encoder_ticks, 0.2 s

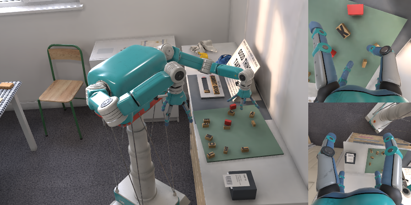R joints 99 53 -60 90 -72 110 154, 447 -182 439, -1 0 -100, 0 100 0, 126, tips 0 -73 123, 72 0 123, 0 72 123, -72 0 123. L joints 32 51 -16 81 -125 101 113, 479 466 99, 0 0 -100, -19 98 0, 49, tips 0 31 123, 93 0 111, 0 -32 124, -91 0 113. Torso joints 546. Base. Camera 1091 -1060 1288, -54 61 -58, 79 61 -8
3175,2646,1370,3076,1234,3299,3803,126,0,-73,123,72,0,123,0,72,123,-72,0,123,2408,2625,1863,2964,627,3199,3333,49,0,31,123,93,0,111,0,-32,124,-91,0,113,546,0,0,2048

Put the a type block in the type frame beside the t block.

3176,2645,1370,3077,1234,3299,3805,126,0,-73,123,72,0,123,0,72,123,-72,0,123,2407,2626,1864,2966,628,3199,3333,49,0,31,123,96,0,108,0,-32,124,-96,0,109,546,0,1,2038
